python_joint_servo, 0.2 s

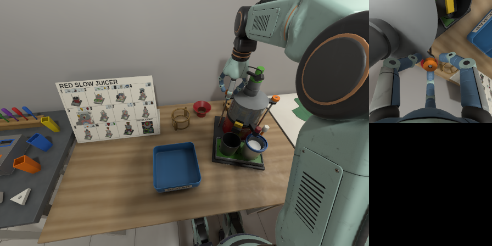R joints 6 16 79 1 74 -100, 506 -53 255, 0 0 -100, -5 100 0, 39, tips 0 -28 146, 24 14 146, -24 14 146. Torso joints 160. Base. Head -8 51. Camera 56 199 644, 62 -9 -78, -14 -99 0
arm.servo_j([0.110, 0.273, 1.374, 0.024, 1.296, -1.739])
arm.gripper.move(0.039)
arm.move_thumb(0.000, -0.028, 0.146)
arm.move_index(0.024, 0.014, 0.146)
arm.move_middle(-0.024, 0.014, 0.146)
torso.move(0.160)
base.move(0.000, 0.000, 0.000)
head.move(-0.139, 0.890)

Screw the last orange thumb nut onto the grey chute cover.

arm.servo_j([0.112, 0.275, 1.371, 0.027, 1.298, -2.103])
arm.gripper.move(0.028)
arm.move_thumb(0.000, -0.020, 0.146)
arm.move_index(0.017, 0.010, 0.146)
arm.move_middle(-0.016, 0.009, 0.146)
head.move(-0.136, 0.890)
